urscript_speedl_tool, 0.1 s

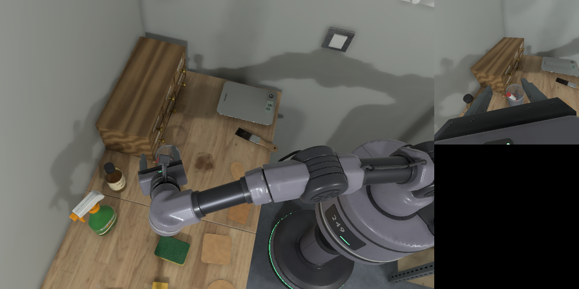R -109 830 430, -19 55 81, 96 -8 28, 75. Camera 1069, 5 87 49, 100 -6 0

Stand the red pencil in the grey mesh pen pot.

speedl(in_tool([0.005, -0.005, -0.020, 0.00, 0.00, 0.00]), a=5)
rq_move(70)
